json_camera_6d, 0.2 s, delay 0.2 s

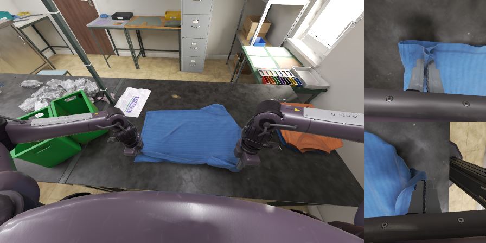R 256 199 544, -2 79 62, -7 61 -79, 2. L -241 171 675, -1 60 80, 7 -80 60, 4. Base. Head 4 54. Camera 689, 0 -59 -81
{"right": {"position": [0.256, 0.199, 0.544], "rotation": [0.997, 0.060, -0.043, -0.071, 0.613, -0.787], "gripper": 0.002}, "left": {"position": [-0.241, 0.171, 0.675], "rotation": [-0.997, -0.060, 0.039, 0.072, -0.798, 0.598], "gripper": 0.004}, "base": [0.000, 0.000, 0.000], "head": [0.070, 0.941]}

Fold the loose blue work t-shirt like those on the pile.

{"right": {"position": [0.246, 0.167, 0.523], "rotation": [0.997, 0.059, -0.045, -0.073, 0.671, -0.738], "gripper": 0.000}, "left": {"position": [-0.241, 0.166, 0.672], "rotation": [-0.997, -0.060, 0.040, 0.072, -0.790, 0.609], "gripper": 0.000}, "base": [0.000, 0.000, 0.000], "head": [0.070, 0.940]}
